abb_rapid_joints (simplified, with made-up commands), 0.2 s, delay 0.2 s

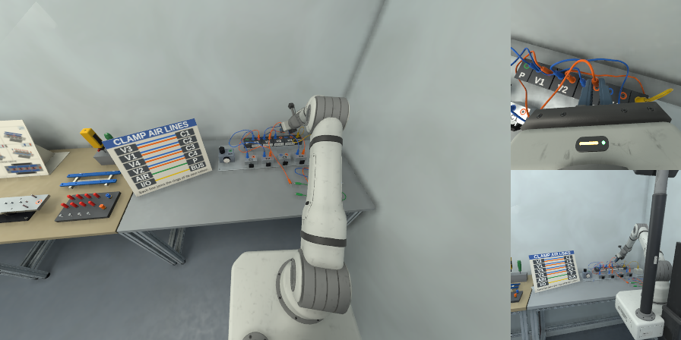R joints 10 54 73 55 27 -80, 846 -52 136, 60 28 -75, 42 -91 0, 11. Torso joints 528. Base. Camera 1 147 755, 65 -3 -76, -4 -100 0
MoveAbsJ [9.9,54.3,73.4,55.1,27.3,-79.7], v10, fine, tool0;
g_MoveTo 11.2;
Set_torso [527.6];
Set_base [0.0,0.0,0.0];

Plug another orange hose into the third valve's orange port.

MoveAbsJ [9.9,56.8,74.1,63.4,25.4,-88.4], v200, fine, tool0;
g_MoveTo 0.0;
